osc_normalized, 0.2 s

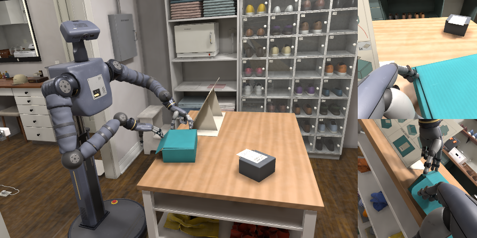R 367 59 887, 20 17 -96, 74 62 26, 96, tips 15 -12 123, 21 106 124, 5 106 125, -12 109 121, -28 104 102. L 508 173 925, 13 -55 -83, -96 -27 4, 90, tips 15 6 124, 24 -99 125, 6 -99 125, -10 -40 66, -22 -39 60. Base. Camera 1028 -1155 1523, -35 87 -36, 94 34 -7

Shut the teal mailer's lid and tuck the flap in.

[0.009, 0.006, -0.005, 0.005, -0.007, -0.030, -1.00, 0.000, 0.000, 0.000, 0.000, 0.000, 0.000, -0.007, 0.002, -0.001, -0.003, -0.006, 0.000, 0.000, 0.000, 0.000, 0.000, 0.000, 0.000, 0.000, 0.000, 0.000, -0.57, 0.000, 0.000, 0.000, 0.000, 0.000, 0.000, 0.000, 0.000, 0.000, 0.000, 0.000, 0.000, 0.000, 0.000, 0.000, 0.000, 0.000, 0.000]
